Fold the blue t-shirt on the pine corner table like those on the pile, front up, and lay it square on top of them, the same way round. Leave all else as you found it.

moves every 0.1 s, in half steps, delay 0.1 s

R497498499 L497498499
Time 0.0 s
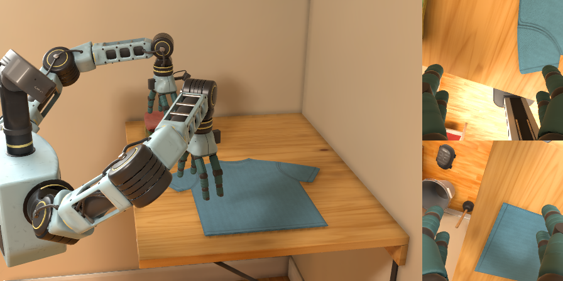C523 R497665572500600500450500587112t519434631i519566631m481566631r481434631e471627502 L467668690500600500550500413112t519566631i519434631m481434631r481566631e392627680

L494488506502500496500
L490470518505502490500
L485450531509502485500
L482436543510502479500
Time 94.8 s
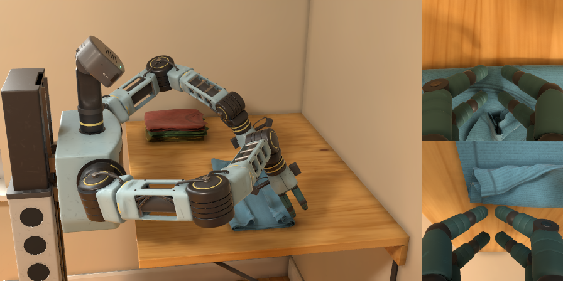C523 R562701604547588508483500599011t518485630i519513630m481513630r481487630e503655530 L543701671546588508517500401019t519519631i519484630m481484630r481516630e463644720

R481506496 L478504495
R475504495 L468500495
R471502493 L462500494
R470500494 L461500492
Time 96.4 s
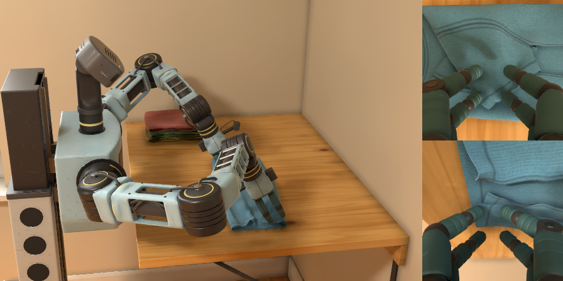C523 R545702600546588508483500599019t518482631i519517631m481517631r481483631e499655522 L517701667546588507517500401024t519521631i519480631m481480631r481520631e453642728

R471476503499500506500 L483480497501500504500m500498500
R468470506499500506500t500496500i500504500m500504500r500496500 L499470498499500506500t500503500i500496500m500496500r500503500
R469462511499500506500 L514458503
R468456516499500506500t500496500i500504500m500504500r500496500 L524452504499500503500t500503500i500497500m500497500r500503500
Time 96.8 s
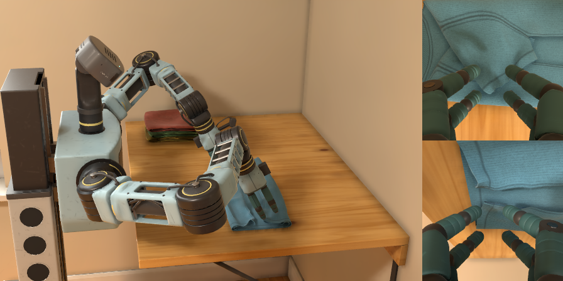C523 R540698601544590508483500599025t518479631i519520631m481520631r481480631e499654522 L515698666544589507517500401029t519523631i519477631m481477631r481523631e452641728

R469456522499500506500r500497500 L529452505499500503500m500498500
R470460527499500506500t500497500i500504500m500503500r500496500 L535458506501500504500t500503500i500498500m500498500r500503500
R470468534499500506500 L540468507499500506500t500502500i500498500m500498500
R468474542499500506500t500497500i500503500m500503500r500497500 L549474509t500502500i500498500m500498500r500502500
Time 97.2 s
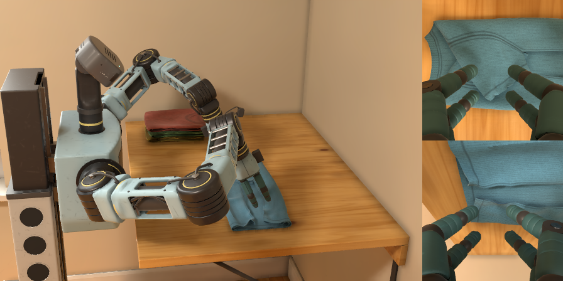C523 R535691606541591507483500599033t518475631i519525631m481524631r481476631e500650527 L522689668541591507517500401036t519526631i519474631m481474631r481526631e454639725

R467478555499500506500e515474555 L557480510498498504500m500498500
R466478568501500504500t500497500i500502500m500503500r500497500 L568482513501498504500t500502500i500498500m500498500r500502500
R464482576501500504500i500502500r500498500 L574486514501500504500t500501500
R462484580501498504500i500502500m500502500r500498500e496438574 L576486515499500503500t500501500i500498500m500498500e537496466
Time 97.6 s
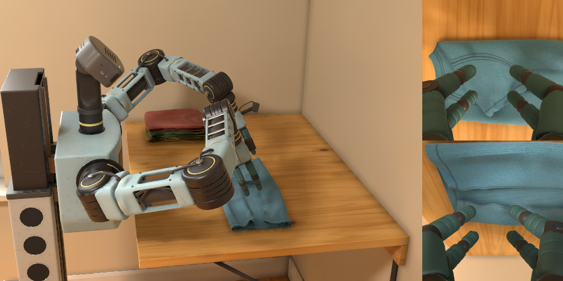C523 R530687615538592506483500599038t518473631i519527631m481527631r481473631e502646534 L532687669538592507517500402039t519528631i519473631m481473631r481527631e458639722

R466486575501498504500m500502500e460386574 L573488512499500503500m500499500
R471486565499500503500t500499500i500502500r500498500e448384567 L564490511499500503500
R479486548r500499500e457420552 L549492509
R486490533e476460537 L535494506
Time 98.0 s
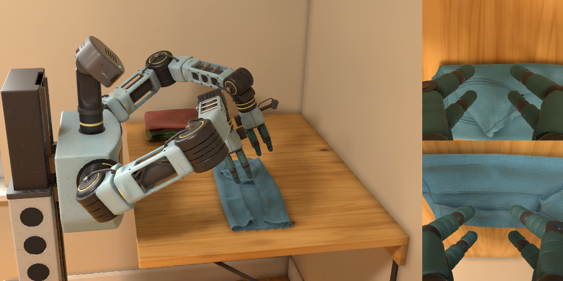C523 R524685629536593505483501599041t518471631i519529631m481528631r481471631e497628550 L545685672535594506517500401041t519528631i519471631m481472631r481528631e465639715

R493494519503500501500e489482519
L507498500
hold
L499498498500500500500
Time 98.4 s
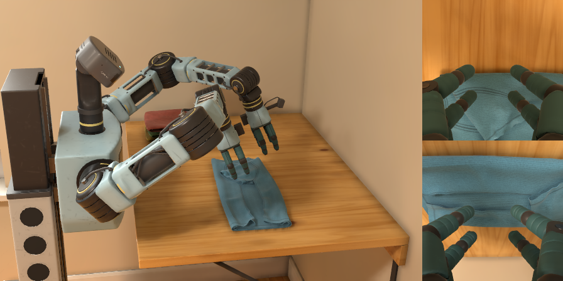C523 R523684631536593506483500599042t518471631i519529631m481529631r481471631e495626552 L547684672535593506517500401041t519528631i519471631m481472631r481528631e466639714

hold
hold
B500501500
B500510500
